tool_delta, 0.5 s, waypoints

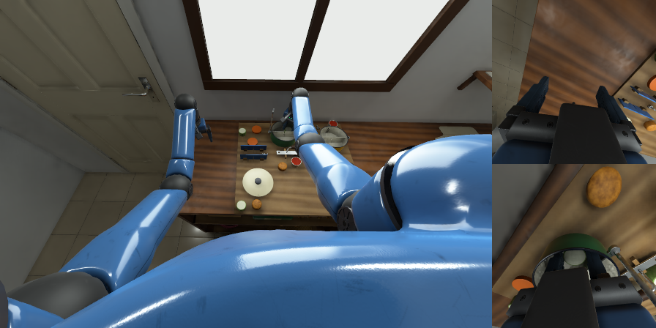R 249 728 645, 0 100 0, 80 0 -60, 43. L -225 647 499, 0 100 0, 97 0 26, 94. Base. Camera 774, 0 87 49, 100 0 0

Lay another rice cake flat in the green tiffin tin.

R498495441500500496500 B500500500
